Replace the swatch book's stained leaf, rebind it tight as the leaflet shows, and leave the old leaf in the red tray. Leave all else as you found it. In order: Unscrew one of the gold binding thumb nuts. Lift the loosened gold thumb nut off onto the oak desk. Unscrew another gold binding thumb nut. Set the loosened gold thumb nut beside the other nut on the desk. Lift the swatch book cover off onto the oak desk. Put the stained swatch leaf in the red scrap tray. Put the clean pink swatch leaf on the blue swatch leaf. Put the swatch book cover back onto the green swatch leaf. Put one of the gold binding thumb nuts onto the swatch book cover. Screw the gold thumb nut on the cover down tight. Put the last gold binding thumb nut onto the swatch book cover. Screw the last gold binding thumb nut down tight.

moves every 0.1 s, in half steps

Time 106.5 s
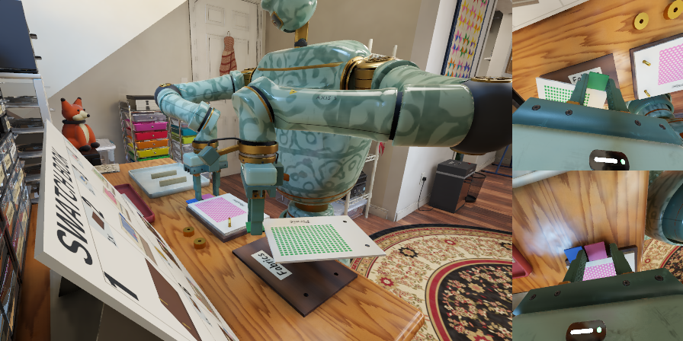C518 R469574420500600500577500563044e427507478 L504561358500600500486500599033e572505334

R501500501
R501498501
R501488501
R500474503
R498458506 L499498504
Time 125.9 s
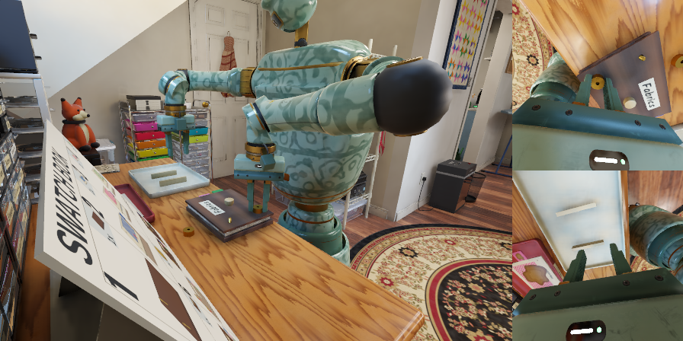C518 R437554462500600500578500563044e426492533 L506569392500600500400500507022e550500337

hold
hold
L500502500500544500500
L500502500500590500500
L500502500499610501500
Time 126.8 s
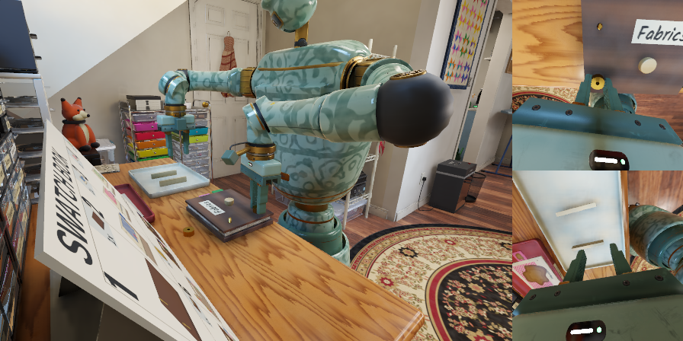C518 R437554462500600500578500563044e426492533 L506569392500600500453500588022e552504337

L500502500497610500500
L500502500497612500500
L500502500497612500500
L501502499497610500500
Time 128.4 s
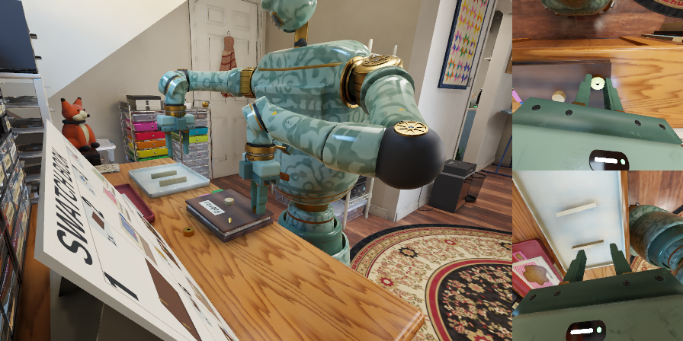C518 R437554462500600500578500563044e426492534 L506569392500600500531500405022e556520340

L501500499497610500500
L501500499497610500500e505526510
L501500499497610500500
L500500500497610500500
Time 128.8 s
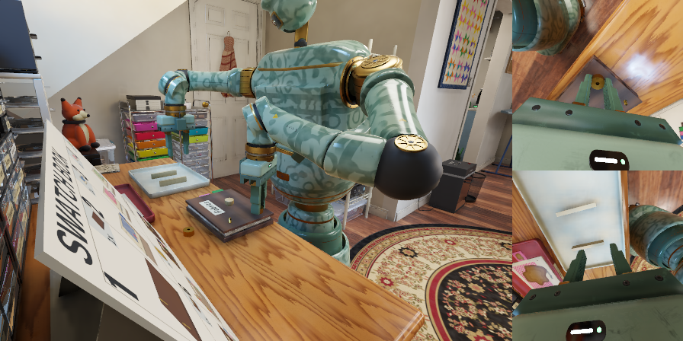C518 R437554462500600500578500563044e426492533 L506569392500600501452500412022e557525341

L500500500497602500500
L500500500497564500500
L500500500499524501500
hold
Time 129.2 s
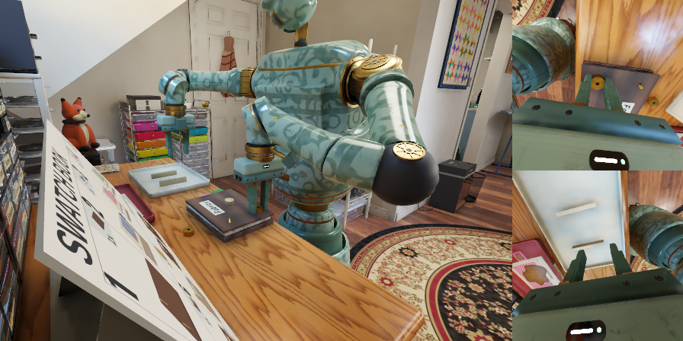C518 R437554462500600500578500563044e426492533 L506569392500600500417500445022e557527342

hold
L500502500500458500511
L500500500500414500500e497488495
L500500500501396501500
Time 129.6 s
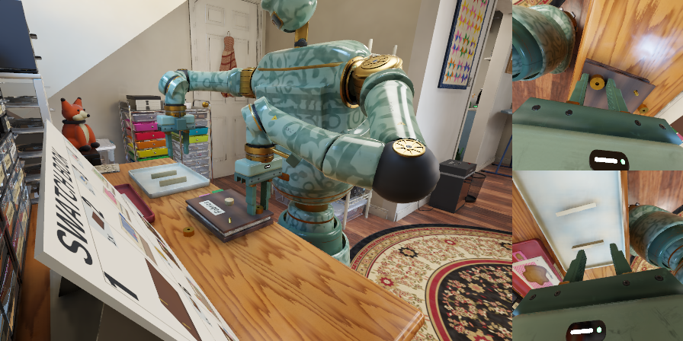C518 R437554462500600500578500563044e426492533 L506569392500600500437500423033e556526342

L500498500501396501500
L500498500501396501500
L501498501500396500500
L501500501500396500500
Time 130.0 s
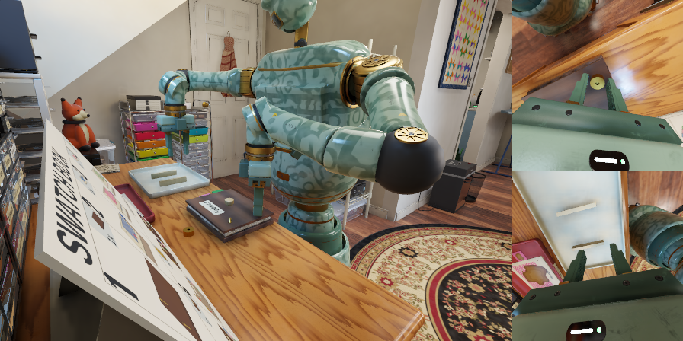C518 R437554462500600500578500563044e426492533 L506569392500600500499500400033e556521340

L500500500501396501500e497486495
L500498500501396501500
L501498501503396500500
L501498501503396500500
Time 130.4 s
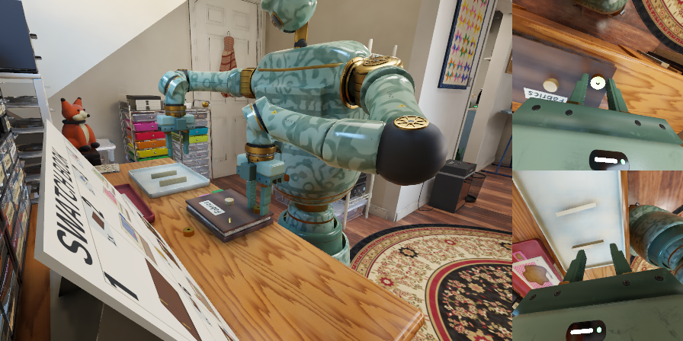C518 R437554462500600500578500563044e426492533 L506569392500600500575501434033e555517339

L500500500500396500500
L500500500500396500500e496486499
L501498501503396500500
L501498501503396500500
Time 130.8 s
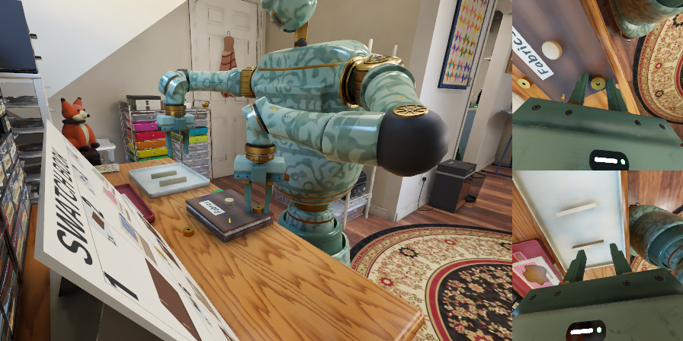C518 R437554462500600500578500563044e426492533 L506569392500600500600500495033e554513338

L500500500501396499500
L500500500500396500500
L500498500501394501500
L501498501501396501500
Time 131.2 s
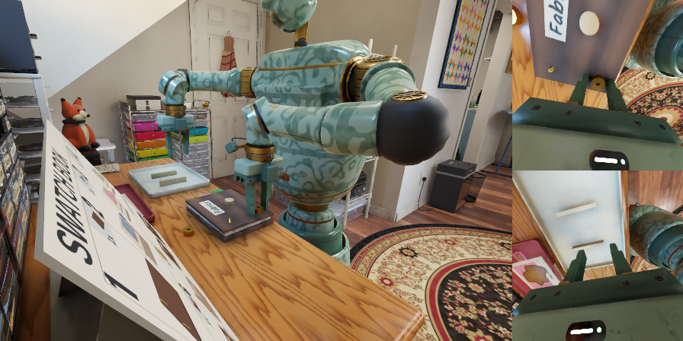C518 R437554462500600500578500563044e426492533 L506569392499600500568500573033e553509337

L501498501503396500500e497490497
L501498501503396500500
L500500500503396500500
L500500500500396500500
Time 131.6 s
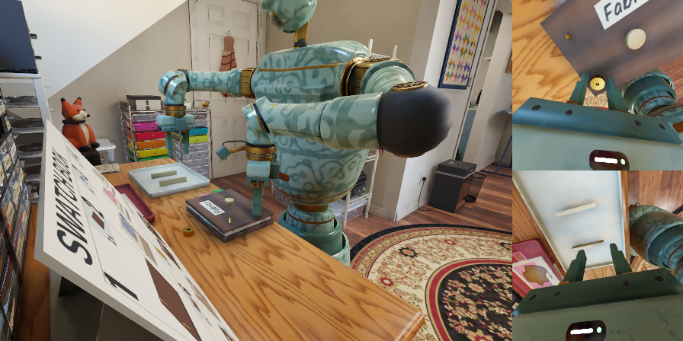C518 R437554462500600500578500563044e426492533 L506569392500600500498500600033e552506337

L501498501500402500500
L501498501501438501500
hold
hold
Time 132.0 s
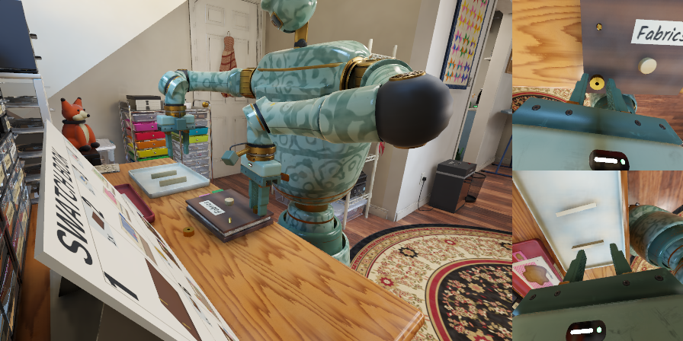C518 R437554462500600500578500563044e426492533 L506569392499600500453500588033e552504336

L500500500500500500500
L500500500500500500467
hold
hold
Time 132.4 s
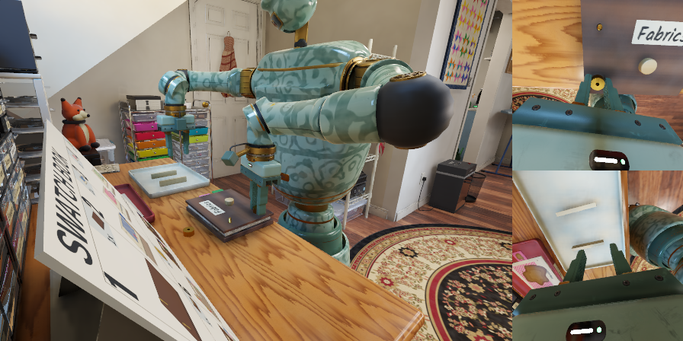C518 R437554462500600500578500563044e426492533 L506569392499600500453499588023e552504336

hold
L501498501499524499500
L501498501499564499500
L500498500500592500500e509522502
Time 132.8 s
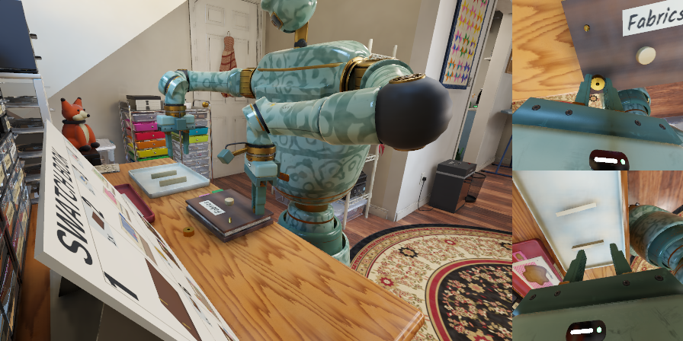C518 R437554462500600500578500563044e426492533 L506569392500600500482500598022e552505337

L500498500499602499500
L500498500497604500500
L501498501497604500500
L500498500497604500500
